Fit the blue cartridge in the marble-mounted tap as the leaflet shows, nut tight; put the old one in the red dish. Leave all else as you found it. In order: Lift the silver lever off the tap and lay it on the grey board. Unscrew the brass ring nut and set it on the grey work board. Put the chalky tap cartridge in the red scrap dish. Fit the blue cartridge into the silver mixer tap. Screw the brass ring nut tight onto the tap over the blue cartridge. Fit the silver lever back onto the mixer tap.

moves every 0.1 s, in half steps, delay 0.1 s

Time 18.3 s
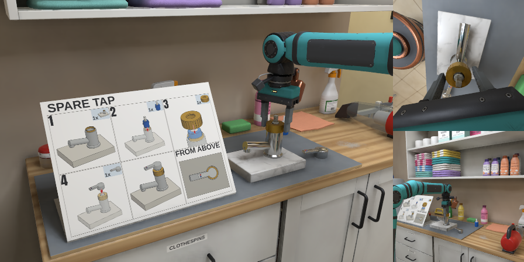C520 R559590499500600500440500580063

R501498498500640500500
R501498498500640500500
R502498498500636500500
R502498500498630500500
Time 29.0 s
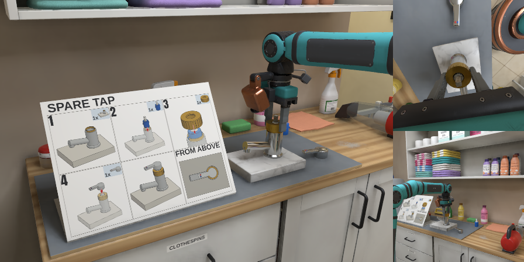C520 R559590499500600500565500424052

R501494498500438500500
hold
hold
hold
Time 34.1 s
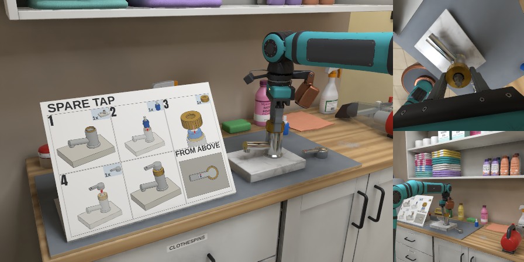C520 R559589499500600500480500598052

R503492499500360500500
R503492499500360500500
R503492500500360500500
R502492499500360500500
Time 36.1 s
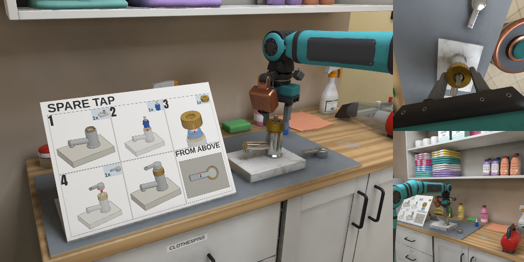C520 R559589499500600500579500439052

hold
hold
R502486499
R502472499
R502454499
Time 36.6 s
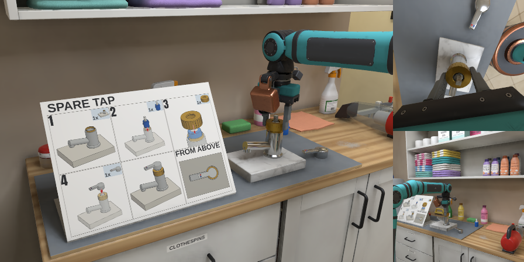C520 R559588499500600500580500440052

R502444499
R503442498
R503448498
R502466499
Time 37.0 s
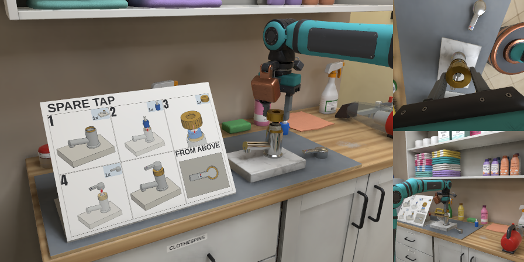C520 R559579499500600500580500440052

hold
R502494499
hold
hold
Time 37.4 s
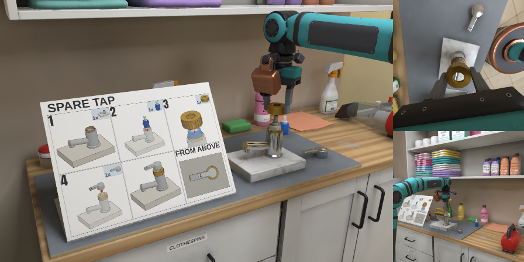C520 R559576499500600500580500440052

hold
R510494513500502500500
R522494529500504500500
R540502553500508500500
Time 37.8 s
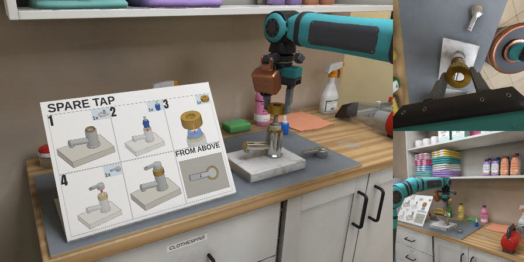C520 R559576500500600500580500439052

R552518568500510500500
R559542575500510500500
R558564574500510500500
R555582569502510499500
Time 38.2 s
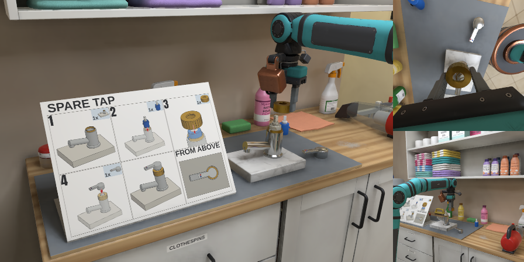C520 R568580511500600499576500435052

R552590563503510500500
R550592560503510500500
R549594559501510501500
R546594558500510500500
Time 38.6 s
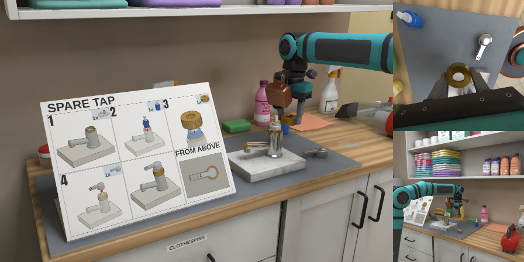C520 R576596522500600500572500431052

R542592551500508500500
R533580538501506499500
R522566524501504499500
R510546510
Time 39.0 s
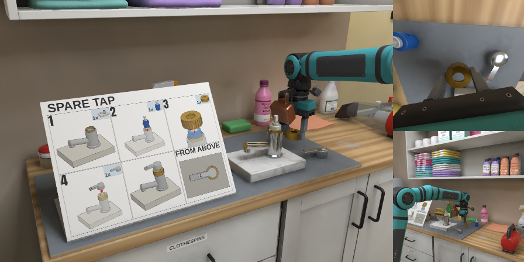C520 R583612531500600500569500427052

R504532501
R501518499
hold
hold
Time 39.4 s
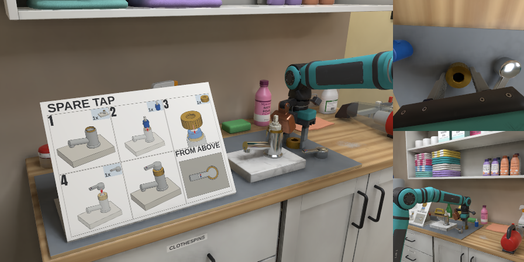C520 R584617532500600500568500427052

hold
R499498499500500500519
hold
hold
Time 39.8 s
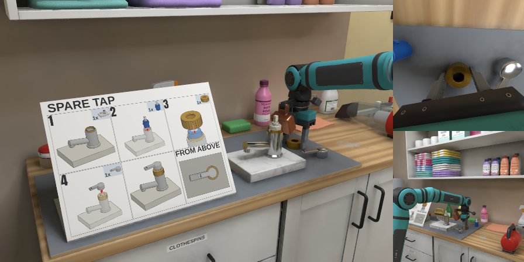C520 R584618532500600500568500427071

hold
R501494499
R501480499
R498460496
R491436486500504500500
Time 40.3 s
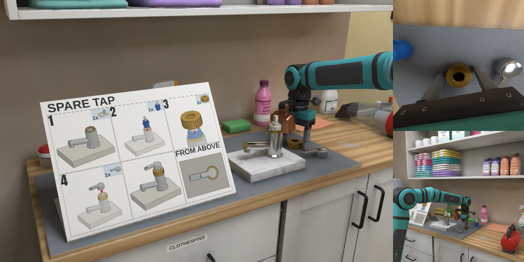C520 R584616532500600500568500427071

R481420471500508500500
R467408453500514500500
R457402440500516500500
R450400433500518500500
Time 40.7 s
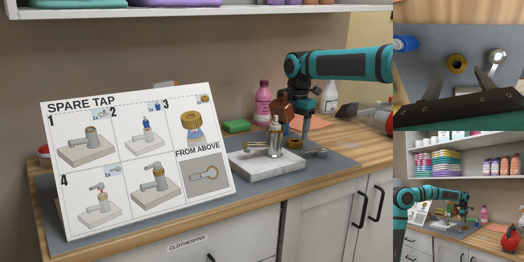C520 R580603527500600500564500424071

R446406427500518500465
R442414422500520500500
R438424415499518502500
R436432412499516502500
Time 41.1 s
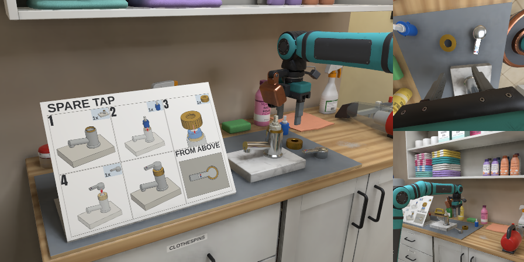C520 R571588515501600500556500417039

R441442414499514502500
R450456429500512500500
R464468446500510500500
R481482469
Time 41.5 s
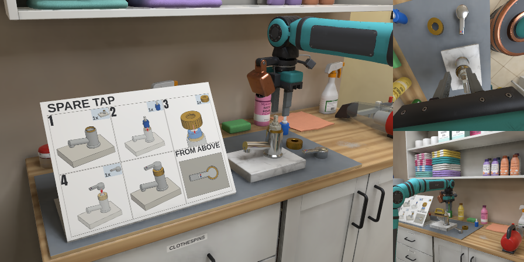C520 R561578501500600500548500413036

R492490485
hold
hold
hold
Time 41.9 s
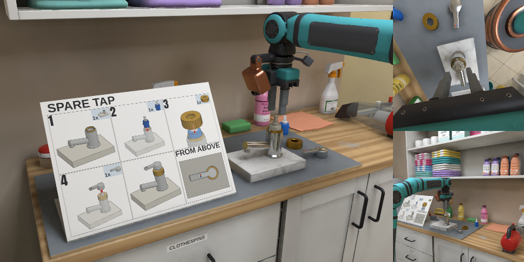C520 R559577499500600500547500412036

R503498499
hold
R505498498 B501501500
R509498496 B503503500
R512498495 B504504500
R513498493 B504504500
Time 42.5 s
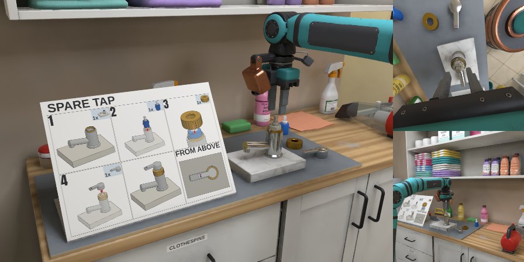C520 R559577499500600500547500412036

R518498492 B505505500
R522496489 B506506500
R524498490 B508507500
R524498488 B508508500
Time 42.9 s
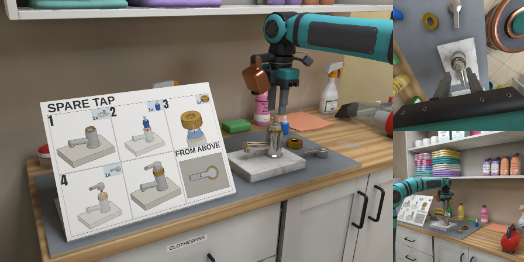C520 R559577499500600500547500412036

R527498487 B509509500
R530498486 B509510500
R533496486 B510510500
R534498487 B511511500
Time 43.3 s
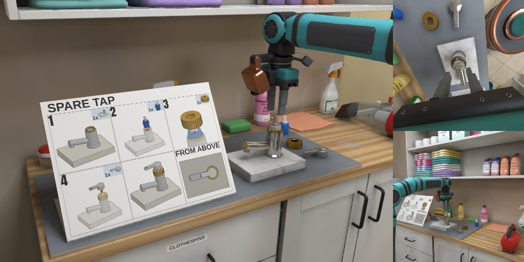C520 R558577499500600500547500412036

R535496485 B512511500
R537498486 B512512500
R538498484 B512512500
R541498483 B512512500
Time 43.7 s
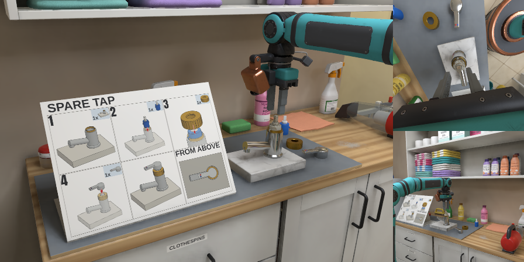C520 R558577499500600500547500412036

R541496483 B513512500
R541498483 B513513500
R541498483 B513513500
R542498481 B513513500
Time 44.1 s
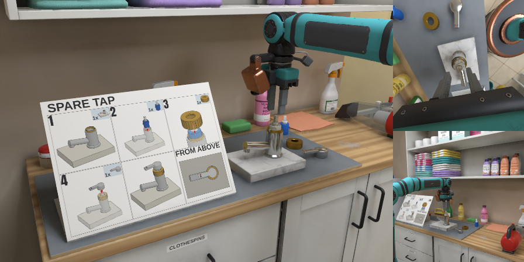C520 R558577499500600500547500412036

R542496481 B513513500
R539498482 B513513500
R539496482 B513512500
R538498484 B512512500
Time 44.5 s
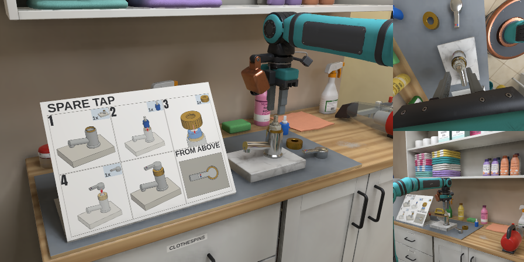C520 R558577499500600500547500412036

R538498484 B512511500
R535498485 B511511500
R535496485 B511510500
R533498486 B510510500
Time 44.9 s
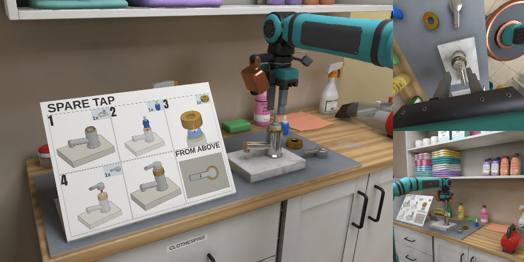C520 R558577499500600500547500412036

R530498486 B509510500
R527498487 B508509500
R526498489 B508508500
R524498490 B507507500
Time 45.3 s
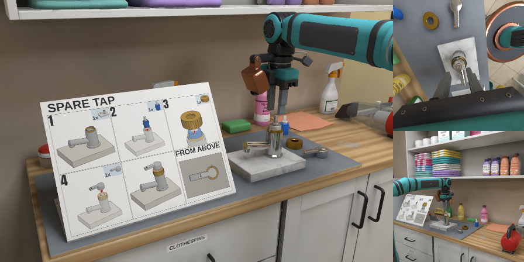C520 R558577499500600500547500412036

R520498492 B506506500
R516498491 B505505500
R515498492 B505504500
R512498495
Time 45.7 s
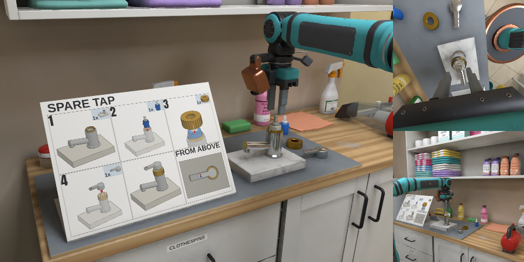C520 R558577499500600500547500412036

R509498496 B502502500
hold
hold
hold
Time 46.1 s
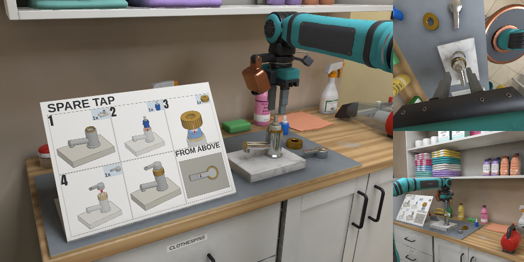C520 R559577499500600500547500412036

hold
R501504498
R502512496
R502518496
R502516496
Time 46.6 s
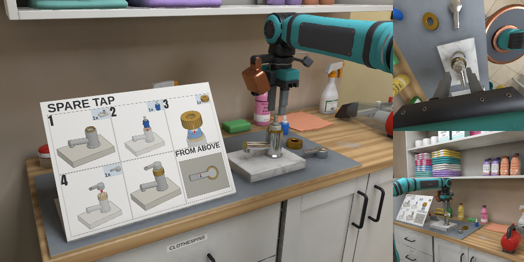C520 R559578499500600500547500412036

R499510497
hold
hold
hold
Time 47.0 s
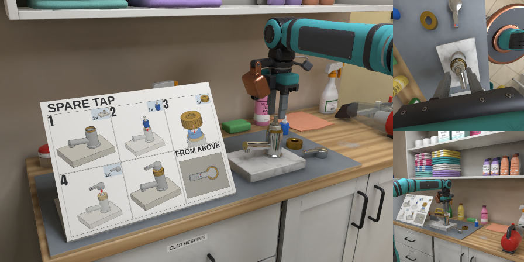C520 R559580499500600500547500412036

R501498498500500500464
hold
hold
hold
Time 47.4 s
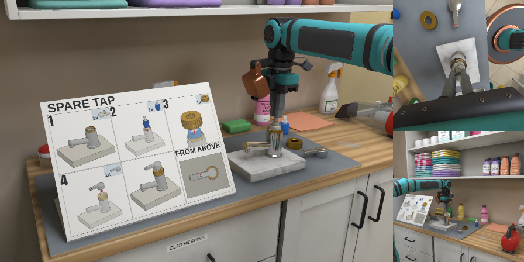C520 R559580499500600500547500412009

hold
R501488498
R501478498
R501464498
R501456498
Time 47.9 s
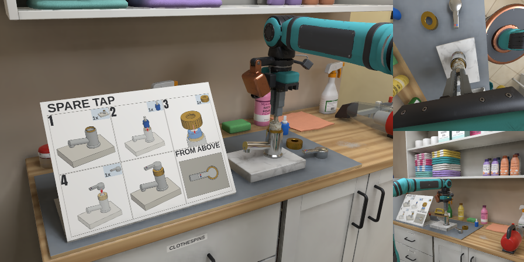C520 R559578499500600500547500412009

R501452498
R502458496
R501470498
hold
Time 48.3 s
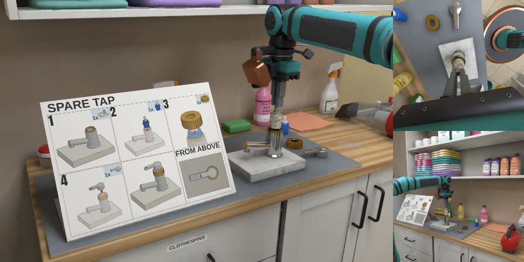C520 R559571498500600500547500412009

hold
R501498498
hold
R498498499500502500500
R479494500500510500500
R457492504500520500500
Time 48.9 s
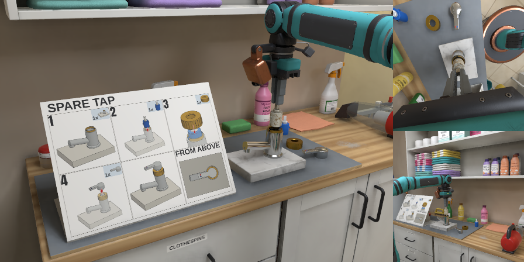C520 R559571499500600500546500411009

R428502508500534500500
R409520515499544502500
R400548524499550502500
R397568531501546503500
